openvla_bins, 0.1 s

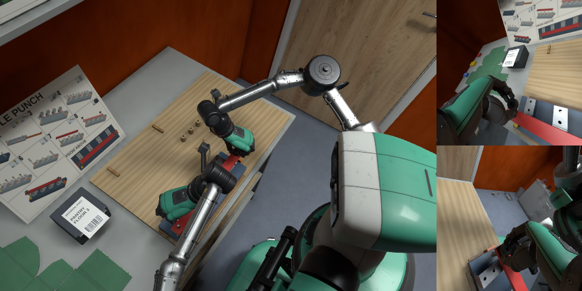R 64 16 1017, -8 56 82, 100 5 6, 20, tips 15 27 124, 23 62 126, 6 61 126, -10 43 56, -22 42 51. L -119 179 860, -8 55 83, 98 -11 17, 20, tips 15 -29 124, 23 -64 125, 6 -63 125, -10 -42 56, -22 -42 51. Base. Camera 1813, 8 -55 -83

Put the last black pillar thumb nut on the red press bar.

128 128 128 128 128 128 14 128 128 128 128 128 128 128 128 128 128 128 128 128 128 128 129 130 123 131 112 104 15 128 128 128 128 128 128 128 128 128 128 128 128 128 128 128 128 128 128
